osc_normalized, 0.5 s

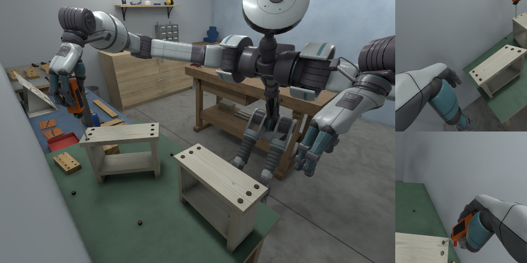R 819 -355 382, 4 -3 -100, 89 45 3, 36, tips 8 32 151, 30 84 154, 8 92 155. L 565 339 334, 0 -1 -100, -97 25 0, 100, tips 21 3 153, 30 -118 155, 6 -118 154. Base. Camera 1047 360 646, -65 -54 -53, -64 77 0

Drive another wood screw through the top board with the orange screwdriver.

[0.000, 0.001, -0.026, 0.018, -0.009, 0.000, 0.65, 0.000, 0.000, 0.000, 0.000, 0.000, 0.000, 0.000, 0.000, 0.000, 0.000, 0.000, 0.000, 0.000, 0.000, 0.000, -0.68, 0.000, 0.000, 0.000, 0.000, 0.000, 0.000, 0.000, 0.000, 0.000, 0.000, 0.000, 0.000]
